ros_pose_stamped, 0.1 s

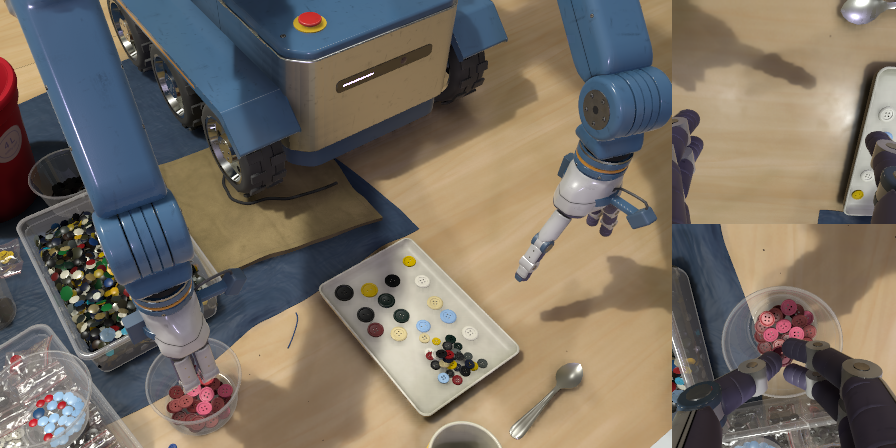R 517 -456 93, 0 0 -100, 100 -1 0, 0, tips 0 -10 145, 12 7 146, -12 7 146. L 643 34 101, 1 -1 -100, 0 -100 1, 126, tips 0 75 145, 12 -74 147, -12 -74 147. Camera 907 -523 751, -54 38 -75, 57 82 0
right_pose: {position: {x: 0.5175, y: -0.4557, z: 0.0932}, orientation: {x: 0.709, y: 0.705, z: 0.001, w: 0.000}}
right_gripper: {position: 0.0000}
right_thumb: {thumb_x: 0.0000, thumb_y: -0.0102, thumb_z: 0.1450}
right_index: {index_x: 0.0115, index_y: 0.0068, index_z: 0.1462}
right_middle: {middle_x: -0.0115, middle_y: 0.0066, middle_z: 0.1463}
left_pose: {position: {x: 0.6430, y: 0.0335, z: 0.1013}, orientation: {x: 1.000, y: 0.001, z: 0.004, w: 0.004}}
left_gripper: {position: 0.1261}
left_thumb: {thumb_x: 0.0000, thumb_y: 0.0752, thumb_z: 0.1454}
left_index: {index_x: 0.0115, index_y: -0.0741, index_z: 0.1465}
left_middle: {middle_x: -0.0115, middle_y: -0.0741, middle_z: 0.1465}

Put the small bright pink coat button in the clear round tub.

right_pose: {position: {x: 0.5176, y: -0.4556, z: 0.0931}, orientation: {x: 0.709, y: 0.705, z: 0.000, w: 0.000}}
right_gripper: {position: 0.0005}
right_thumb: {thumb_x: 0.0000, thumb_y: -0.0020, thumb_z: 0.1415}
right_index: {index_x: 0.0115, index_y: 0.0001, index_z: 0.1434}
right_middle: {middle_x: -0.0115, middle_y: 0.0002, middle_z: 0.1435}
left_pose: {position: {x: 0.6430, y: 0.0335, z: 0.1012}, orientation: {x: 1.000, y: 0.002, z: 0.003, w: 0.003}}
